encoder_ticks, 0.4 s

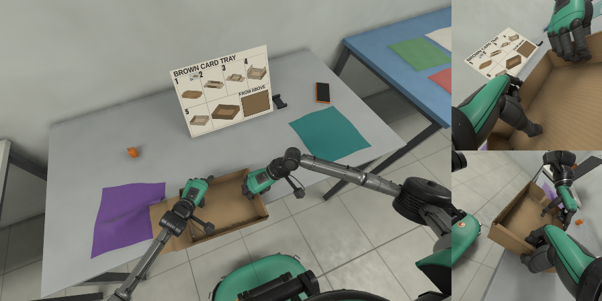R joints 44 40 -61 96 80 -60 -48, 421 -62 831, 0 0 -100, 5 100 0, 13, tips 16 37 122, 22 65 125, 4 66 124, -12 66 121, -27 64 109. L joints 39 53 -67 101 40 -16 18, 502 108 836, 28 -25 -93, -71 60 -37, 66, tips 17 9 122, 16 -100 125, 6 -44 74, -10 -40 66, -21 -39 59. Torso joints 314. Base. Camera 201 111 1601, 49 -15 -86, -34 -94 -4
2546,2508,1350,3145,2959,1370,1504,13,16,37,122,22,65,125,4,66,124,-12,66,121,-27,64,109,2493,2654,1287,3197,2504,1864,2253,66,17,9,122,16,-100,125,6,-44,74,-10,-40,66,-21,-39,59,314,0,0,2048

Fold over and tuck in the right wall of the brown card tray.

2548,2505,1349,3142,2957,1368,1507,0,20,71,104,20,40,116,5,52,120,-12,61,120,-27,60,109,2488,2652,1281,3185,2500,1880,2246,51,13,8,122,16,-92,127,6,-44,74,-10,-40,66,-21,-39,59,313,0,0,2048
